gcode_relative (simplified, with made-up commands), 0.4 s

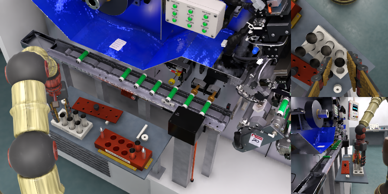R 373 535 89, 0 -1 -100, -88 47 0, 36. Base. Camera -29 -457 1428, 42 47 -78, 73 -68 -2

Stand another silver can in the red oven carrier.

G91 G1 X0.2 Y0.6 Z-0.1 A-0.1 B0.1 C0.0 S18.7
